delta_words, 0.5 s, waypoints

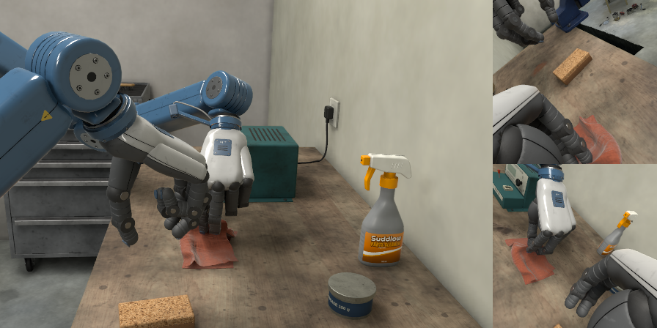R -126 309 656, -10 99 10, 79 1 61, 50, tips 22 30 176, 34 102 178, 9 102 178, -14 57 93, -30 55 85. L -59 417 906, -3 100 7, -2 -7 100, 0, tips 21 -48 176, 34 -68 177, 9 -69 177, -15 -61 79, -31 -59 72. Camera 469, 1 30 95, 100 -4 0

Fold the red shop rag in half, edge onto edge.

R right 0 close 1t500500500m500500500r500500500l500500500 L up 7 away 3 tipaway 1t502486496i498506498m500505497r500499500l501500500
